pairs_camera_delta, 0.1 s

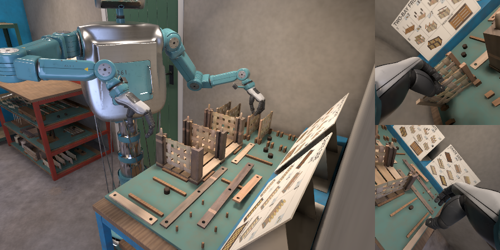R -161 20 835, -2 90 43, 92 19 -35, 50, tips 15 14 125, 21 79 126, 4 79 126. L 377 -69 1352, -1 90 43, -79 -27 55, 1, tips 15 -37 124, 24 -53 126, 6 -54 125. Base. Camera 655, 2 -90 -43

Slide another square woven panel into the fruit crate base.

R: position x=+0 y=+0 z=+0 grip=-1 thumb thumb_x=+0 thumb_y=+0 thumb_z=+0 index index_x=+0 index_y=+0 index_z=+0 middle middle_x=+0 middle_y=+0 middle_z=+0 | L: position x=+1 y=-29 z=-14 rotation rx=+0.0 ry=+0.1 rz=+0.0 grip=-1 thumb thumb_x=+1 thumb_y=-14 thumb_z=-5 index index_x=-2 index_y=+9 index_z=-3 middle middle_x=+0 middle_y=+6 middle_z=-3 | base forward=+0 left=+0 turn_left=+0.0
